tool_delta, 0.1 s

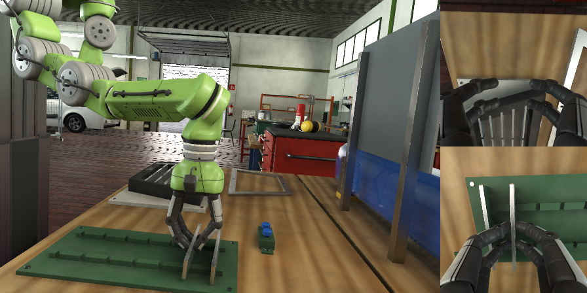R -30 243 562, 0 100 0, -100 0 7, 2, tips 19 -10 146, 18 9 146, -18 8 147, -18 -10 147. L -84 187 1388, 0 100 1, 100 0 -7, 46, tips 18 31 131, 18 -31 131, -18 -31 131, -18 31 131. Base. Camera 288, 1 12 99, 100 -8 0

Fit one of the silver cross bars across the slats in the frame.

R500500482500500500498t500514493i500483491m500479489r500520489 L500500500500500500499t500500500i500500500m500500500r500500500 B500500500
